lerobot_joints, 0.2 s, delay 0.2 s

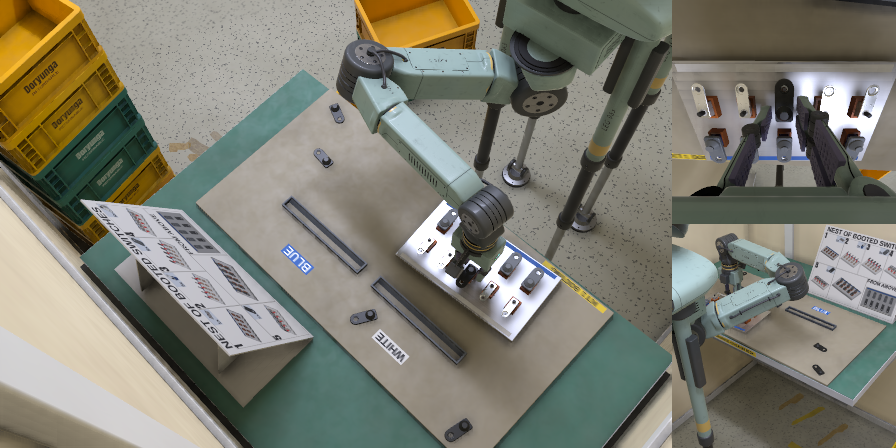R joints 45 107 -79 125 -70 89 80, 581 132 58, 0 0 -100, 2 -100 0, 31. Torso joints 617. Base. Camera 1084 375 1376, -27 -35 -90, -68 73 -8
{"j1.pos": 45.2, "j2.pos": 107.1, "j3.pos": -78.9, "j4.pos": 124.7, "j5.pos": -69.8, "j6.pos": 89.1, "j7.pos": 79.6, "grip.pos": 26, "t1.pos": 617.0, "forward.pos": 0.0, "left.pos": 0.0, "turn_left.pos": 0.0}

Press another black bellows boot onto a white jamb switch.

{"j1.pos": 48.9, "j2.pos": 108.0, "j3.pos": -74.3, "j4.pos": 124.7, "j5.pos": -66.5, "j6.pos": 92.1, "j7.pos": 74.9, "grip.pos": 26, "t1.pos": 616.9, "forward.pos": 0.0, "left.pos": -0.1, "turn_left.pos": 0.0}
